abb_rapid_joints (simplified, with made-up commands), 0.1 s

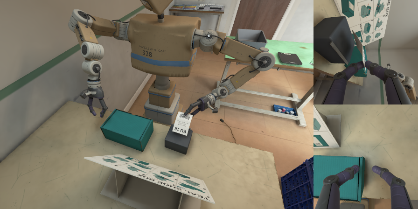R joints 120 12 -128 85 -50 10 -103, 542 -159 168, 38 7 -92, -1 -100 -8, 29, tips 0 -23 146, 0 22 147. L joints 50 82 -114 128 44 4 -130, 376 265 145, 79 -60 -13, 10 -8 99, 0, tips 0 5 146, 0 -8 146. Torso joints 478. Base. Camera 908 323 735, -66 -27 -70, -36 93 -3
T_ROB_R: MoveAbsJ [120.2,12.4,-127.8,85.3,-50.0,10.0,-103.0], v10, fine, tool0;
T_ROB_R: g_MoveTo 28.6;
T_ROB_R: Set_thumb [0.0,-22.7,146.0];
T_ROB_R: Set_index [0.0,22.5,146.9];
T_ROB_L: MoveAbsJ [50.5,81.6,-114.4,127.6,44.5,4.4,-130.4], v10, fine, tool0;
T_ROB_L: g_MoveTo 0.0;
T_ROB_L: Set_thumb [0.0,4.9,145.8];
T_ROB_L: Set_index [0.0,-8.1,146.3];
Set_torso [477.7];
Set_base [0.0,0.0,0.0];

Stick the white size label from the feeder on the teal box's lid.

T_ROB_R: MoveAbsJ [120.1,12.3,-127.8,85.0,-49.9,10.0,-103.1], v20, fine, tool0;
T_ROB_R: g_MoveTo 28.7;
T_ROB_R: Set_thumb [0.0,-22.7,146.1];
T_ROB_R: Set_index [0.0,23.3,147.0];
T_ROB_L: MoveAbsJ [51.8,75.5,-111.5,132.9,42.4,-7.1,-133.4], v300, fine, tool0;
T_ROB_L: Set_thumb [0.0,0.6,143.7];
T_ROB_L: Set_index [0.0,-2.1,143.9];
